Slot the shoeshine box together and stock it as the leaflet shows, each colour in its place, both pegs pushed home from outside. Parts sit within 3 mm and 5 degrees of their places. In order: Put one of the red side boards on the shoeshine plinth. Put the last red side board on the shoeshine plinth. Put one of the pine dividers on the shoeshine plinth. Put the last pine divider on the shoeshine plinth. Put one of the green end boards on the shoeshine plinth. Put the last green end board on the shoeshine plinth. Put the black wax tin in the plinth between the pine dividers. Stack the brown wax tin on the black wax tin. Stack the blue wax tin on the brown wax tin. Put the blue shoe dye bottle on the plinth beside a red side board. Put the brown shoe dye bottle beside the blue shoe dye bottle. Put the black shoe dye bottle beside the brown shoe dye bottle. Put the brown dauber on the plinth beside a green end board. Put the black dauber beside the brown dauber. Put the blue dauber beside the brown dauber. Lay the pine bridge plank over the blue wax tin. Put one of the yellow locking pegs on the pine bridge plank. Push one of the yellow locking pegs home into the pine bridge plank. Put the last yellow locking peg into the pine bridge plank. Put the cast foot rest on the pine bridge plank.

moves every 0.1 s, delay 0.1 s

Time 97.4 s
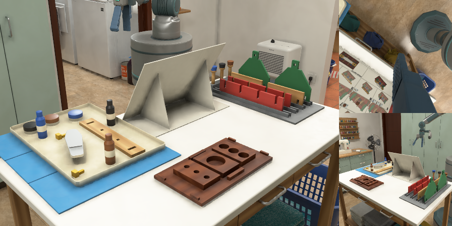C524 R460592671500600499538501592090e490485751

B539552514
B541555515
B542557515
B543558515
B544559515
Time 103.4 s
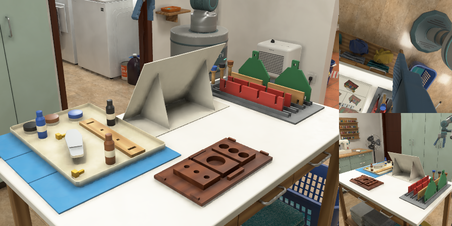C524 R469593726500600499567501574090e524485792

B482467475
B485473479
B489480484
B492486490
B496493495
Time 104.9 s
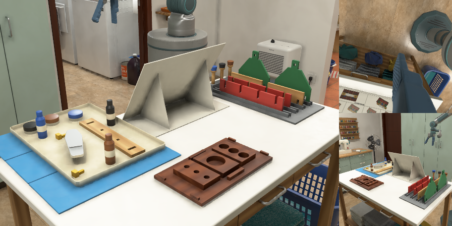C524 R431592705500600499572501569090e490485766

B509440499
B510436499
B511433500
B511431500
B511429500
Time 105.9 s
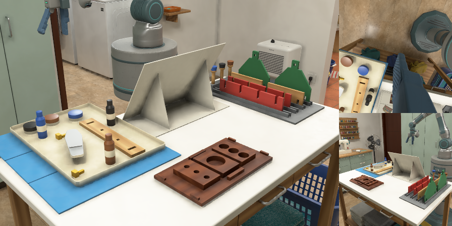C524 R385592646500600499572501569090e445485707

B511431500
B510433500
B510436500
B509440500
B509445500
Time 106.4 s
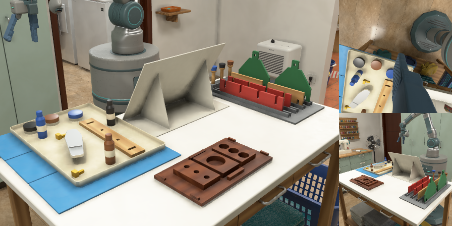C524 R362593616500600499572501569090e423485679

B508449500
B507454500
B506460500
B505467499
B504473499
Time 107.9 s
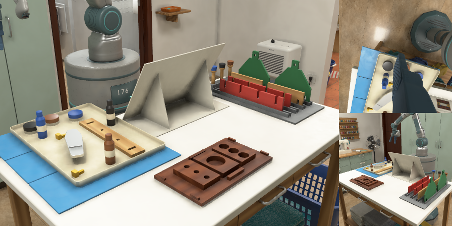C524 R345592594500600499573501569090e405485655

R515499504500500500460
R529499506500500500460
R543498508500500500460
R551498510500500500465
R555498511
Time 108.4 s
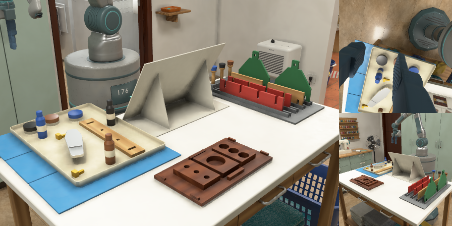C524 R362592597499600500573501569031e415482662

R555499511
R554499510
R554499510
R555498511
R555499511
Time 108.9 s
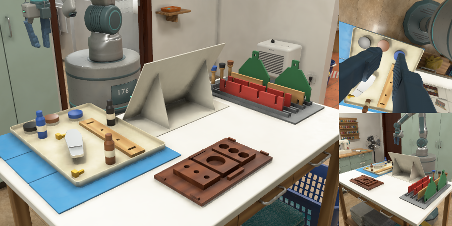C524 R391592603499600500573501569023e427480676

R555499511500500499500
R555499511
R555498511
R555499511
R555499510
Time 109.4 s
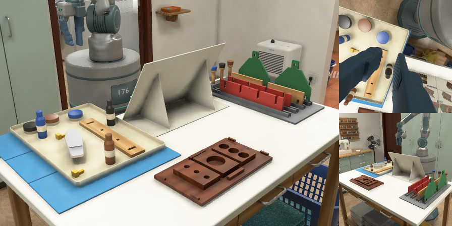C524 R420592608498600499573502569023e429480690

R554499510
R554499510
R555499510
R555499510
R555499509
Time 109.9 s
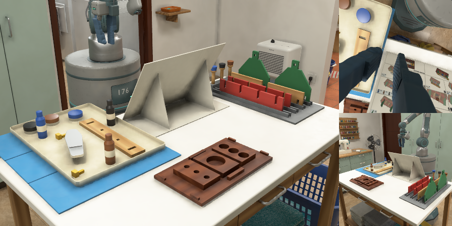C524 R449592614498600499573502569023e424481691

R555499509
R556499510
R556499510500500499500
R555499510
R555499510
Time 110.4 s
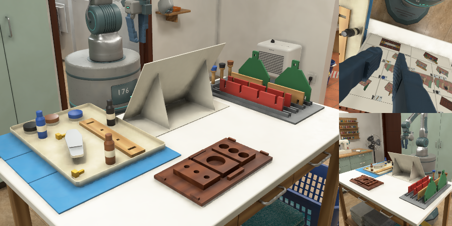C524 R479593619498600499573502569023e426480681

R555499510
R555499510
R556499509
R556499509
R555499510
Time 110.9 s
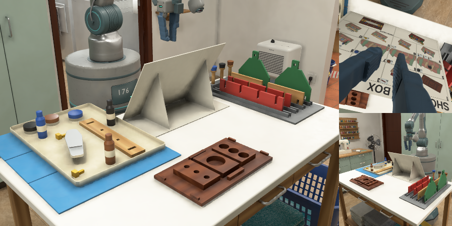C524 R511592625498600499573502569023e441481670

R555499510
R555499510
R555499509
R555499509
R555499509
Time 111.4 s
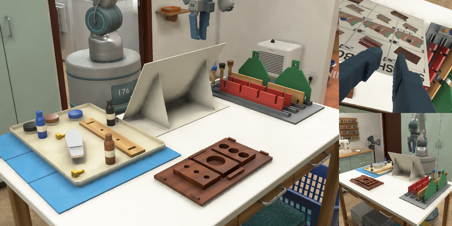C524 R537592630499600500573501569023e460486664

R554500509
R554500509
R554499509
R554499509
R554501509500501498500
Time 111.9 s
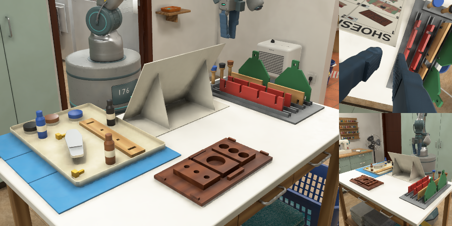C524 R566592635499600500573501569023e482497662

R551507508
R544516507
R529532505
R514546502
R504553501
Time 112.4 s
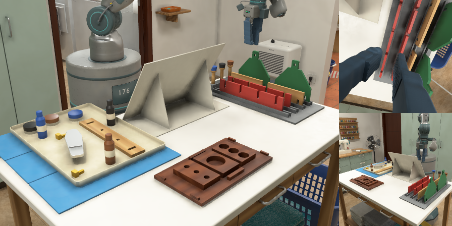C524 R586606638499600500573501568023e499511661

R499554500
R498554500
R498552500
R498542500
R498530500
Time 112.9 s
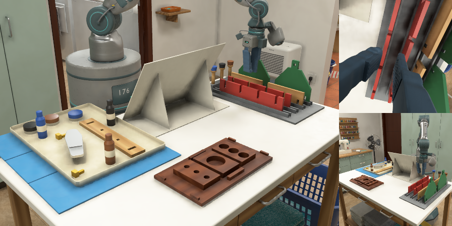C524 R587635638500600500573500568023e507520659

R498514500
R498504500
hold
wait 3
R498497500
hold
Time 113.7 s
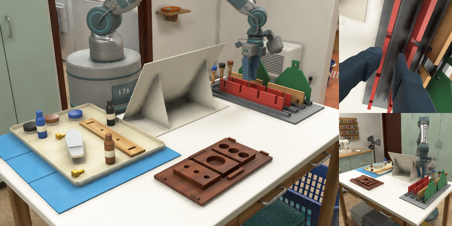C524 R586637638500600500573500568023e508522658

R498497500
R498498500
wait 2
R497506491
R497514484
R497521487
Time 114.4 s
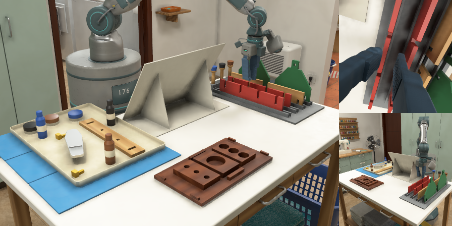C524 R586640635500600500573500568023e509524656

R498523495
R498524501
R498523501
R497517499
R496509498
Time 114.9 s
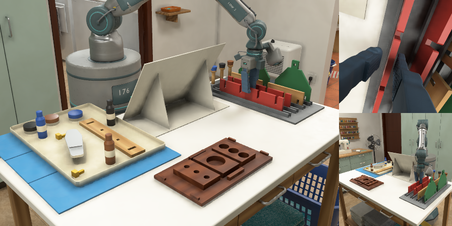C524 R585653634500600500573500568023e513530654

R497502498
hold
hold
R499499501500500499477
hold
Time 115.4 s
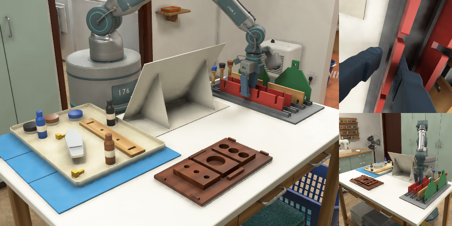C524 R585654633500600500573500568023e513530654

R498498500
hold
R499496500
R499486500
R499476498
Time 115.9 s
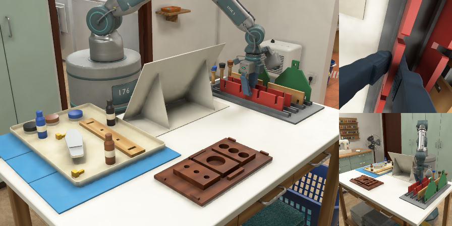C524 R585653633501600500573499568008e512529654

R498471489500503500500
R498474477500508501500
R498478462500513500500
R496484451500517500500
R493487445500518500500
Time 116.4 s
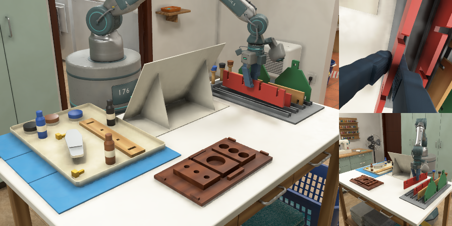C524 R585641621501600500582499557008e508526647

R490488445500519500500
R487488446499519500500
R483489447499519500500
R477492449499518500500
R472493451499518500500
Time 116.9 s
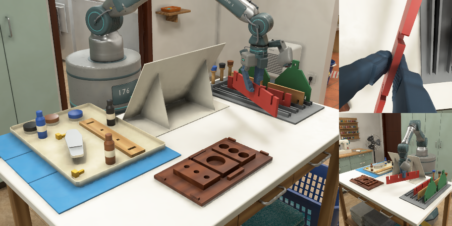C524 R578635589500600500598500522008e503530633

R467495455499517500500
R462497458500517500500
R459500461500516500500
R458501461499516500500
R459501460499517501500
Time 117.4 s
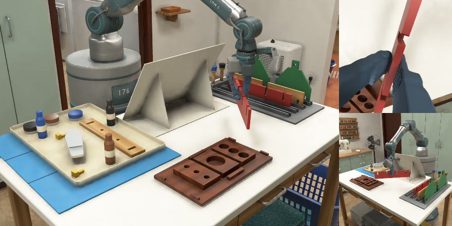C524 R560635568501600501600499494008e493528622

R461501459500517501500
R464502457500517501500
R466502456499518500500
R467502455499519500500
R468501454499519500500
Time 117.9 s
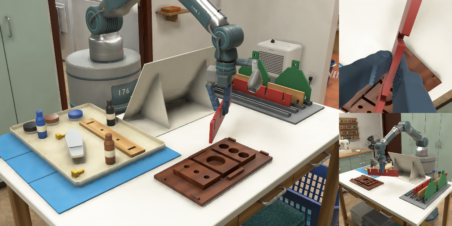C524 R541637545501600500592500461008e484533609

R469502453499519501500
R471503454499518501500
R474504457499517500500
R478506463499515500500
R486513477499510500500
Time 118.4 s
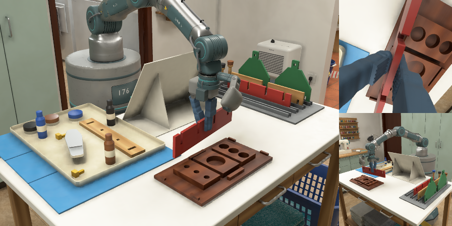C524 R526639520500600500574500433008e478548596

R494518491
R499512500499501500500
R500503502
R499498502500500500500
hold
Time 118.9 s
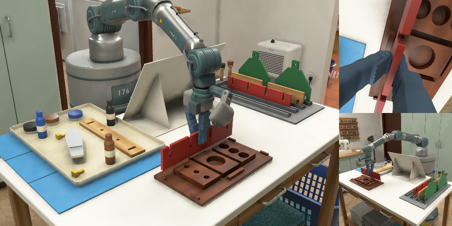C524 R524645515500600500569500428008e477553594

R500498502
hold
R500499505499500500500
R500501507498500501500
R500504505
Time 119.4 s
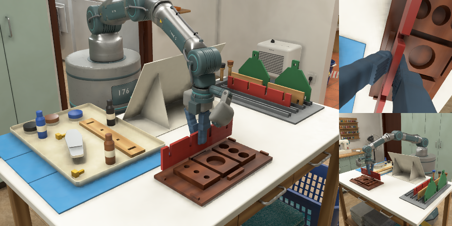C524 R524645516500600499569500428008e477551595

R501508503499500501500
R501506501
R501502501
R500501501
R500503502
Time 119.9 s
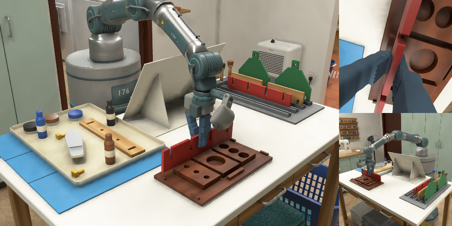C524 R524649516499600498569500428008e478553595

R501503503
R501502503
R500502503500500499500
R500503502501500498500
R499503501
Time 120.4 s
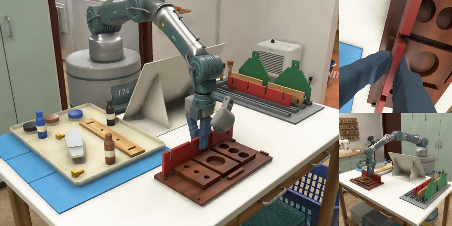C524 R525651516500600499569499428008e478554594

R499502501501500499500
hold
hold
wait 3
R500499503
hold
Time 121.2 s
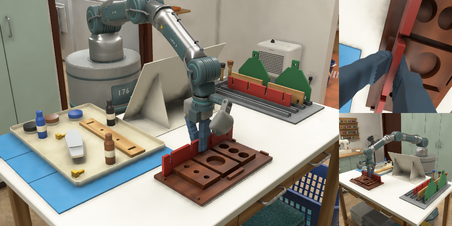C524 R525652516501600500569499428008e478555594

R500499503
hold
hold
R500499503500500500514
R500499503500500500508
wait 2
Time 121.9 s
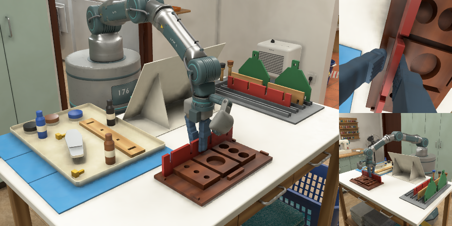C524 R525652517501600500569499428016e478555594

R500498501
R501496500
R501492500
R500486501
R500479502
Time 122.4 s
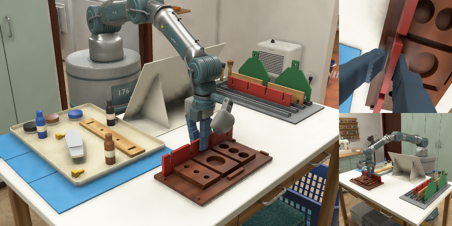C524 R525650516501600500569499428016e478554594

R500472502
R502469504500499500507
R506472509500497500500
R510479513500495500500
R509489512500496500500
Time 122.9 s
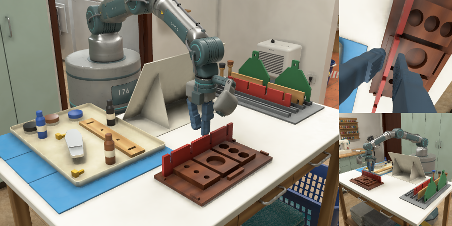C524 R528637519501600500572499431023e478546597

R510496514500495500500
R517499523500491500500
R526498533500488500500
R531498540500485500500
R533498543500484500500
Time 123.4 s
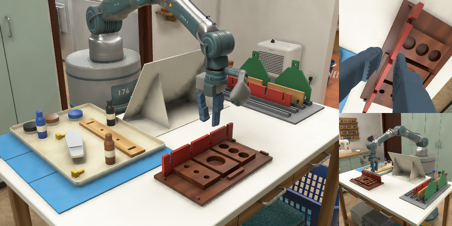C524 R538636532501600500584499445023e484540604

R533498545500483500500
R532498545500483500500
R530499546500484500500
R529498546501484500500
R529498547501483500500
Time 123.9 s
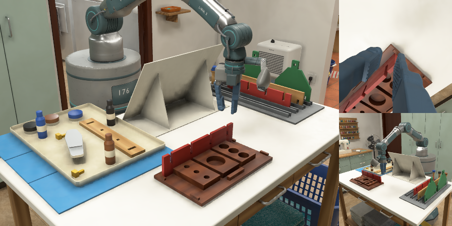C524 R555636556500600499596499473023e492532617

R528498547501483500500
R526499548500484500500
R525499548500484499500
R525498548501484499500
R523498548501484500500
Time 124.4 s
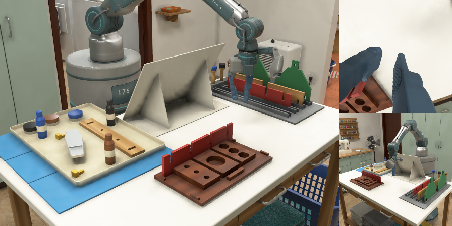C524 R570636582501600499600499504023e499528630

R522498549500484500500
R522498550500484500500
R520499550501484500500
R519499550501484500500
R518498550501484499500
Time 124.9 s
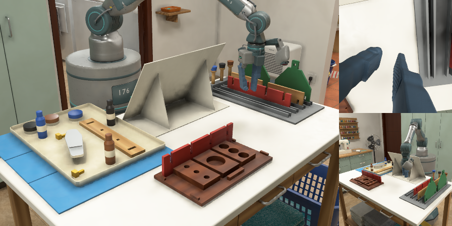C524 R582636608500600499594500533023e505526643

R518498551501484499500
R517499551501484500500
R516499551500484500500
R515498551500485500500
R512498546501487499500
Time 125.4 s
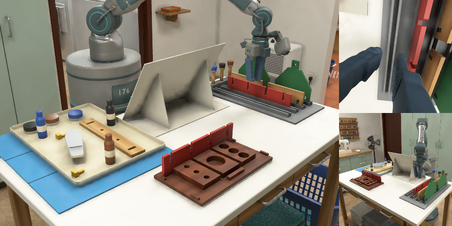C524 R591636636500600499580500559023e510525657

R509498536501489499500
R505498523501493500500
R501498511
hold
R498499500
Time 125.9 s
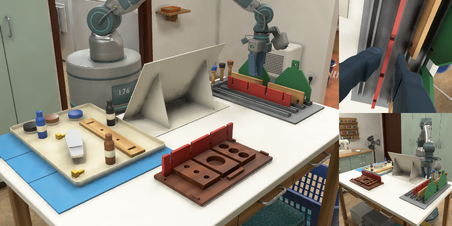C524 R594636647500600500573500568023e512526662

hold
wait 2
R498498499
hold
R498498499
hold
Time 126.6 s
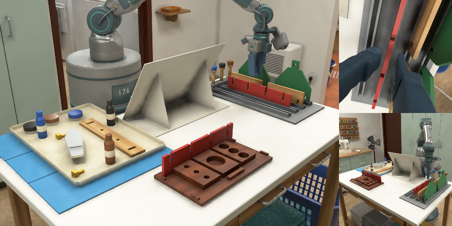C524 R594636647500600500574500568023e512526662

hold
R497506498500499499500
R496515497
R496523498
R498527499
R498527500
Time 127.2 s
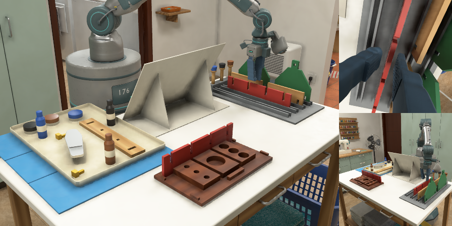C524 R593644646501600500573499568023e514529661

R498524499
R497516499
R497509498
R497502499
hold
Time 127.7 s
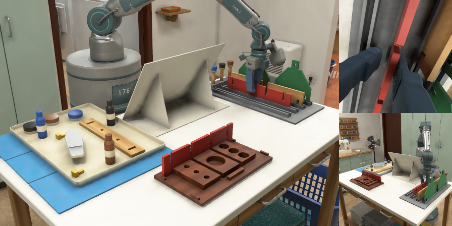C524 R593654645501600500573499568023e516534660

hold
R499498500500500500477
hold
hold
R498499500
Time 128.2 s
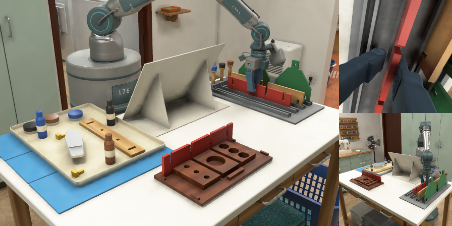C524 R593654645501600500573499568009e516534660

R498497500
R498487500
R499474500
R498458499
R497448498
